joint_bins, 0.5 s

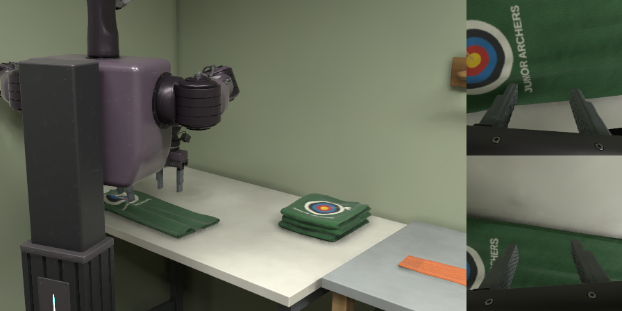R joints 92 -10 -110 56 -73 13 -16, 523 78 853, 0 0 -100, -11 -99 0, 62. L joints 88 55 -105 125 -67 -20 122, 408 171 853, 22 -9 -97, -55 -83 -5, 62. Torso joints 709. Base. Camera -1099 -752 1422, 91 34 -25, 36 -93 2

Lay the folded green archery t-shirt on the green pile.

114 102 126 85 126 129 157 144 111 124 126 135 137 101 178 144 128 128 128 128
